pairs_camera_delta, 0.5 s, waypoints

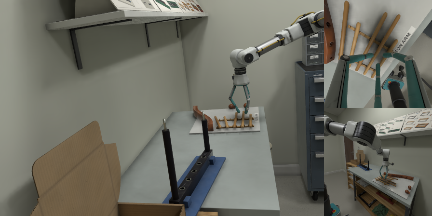R 439 15 1624, 14 96 25, 95 -6 -30, 33, tips 0 -23 199, 20 12 199, -20 11 199. Base. Camera 560, -14 -96 -25

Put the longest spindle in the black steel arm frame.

position x=+6 y=+42 z=+12 rotation rx=-0.1 ry=-0.5 rz=+0.2 grip=+1 thumb thumb_x=+0 thumb_y=+0 thumb_z=+0 index index_x=+1 index_y=+1 index_z=+1 middle middle_x=+0 middle_y=+0 middle_z=+0
